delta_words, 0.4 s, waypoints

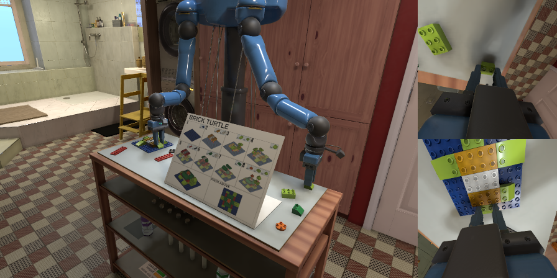R -263 508 1262, -1 100 0, 72 1 70, 24. L 396 514 877, 0 100 0, 57 0 82, 30. Base. Camera 554, 0 36 93, 100 0 0

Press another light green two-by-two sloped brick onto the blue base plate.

R right 0 tipright 1 open 11 L right 0 tipaway 0 close 17 B500501500
